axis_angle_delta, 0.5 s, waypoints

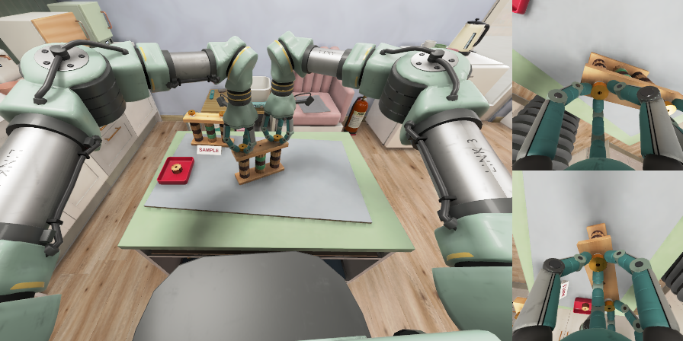R 609 -104 163, 0 0 -100, -93 36 0, 23, tips 0 -19 148, 18 9 148, -16 10 147. L 561 12 164, 0 0 -100, 93 -37 0, 23, tips 0 25 146, 14 -10 148, -15 -7 147. Base. Camera 106 -5 533, 69 -4 -73, -6 -100 0

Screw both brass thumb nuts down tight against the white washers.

right position: 0.0 0.0 -0.1; rotation: 0.00 0.00 -1.00 32.0; gripper: 0.6; thumb: 0.0 2.2 -1.5; index: -2.9 -1.4 -2.2; middle: 2.3 -1.7 -1.9
left position: 0.2 0.0 -0.1; rotation: 0.00 -0.01 -1.00 32.0; gripper: 0.8; thumb: 0.0 -2.8 -1.5; index: -2.6 2.1 -2.4; middle: 2.8 1.4 -2.2
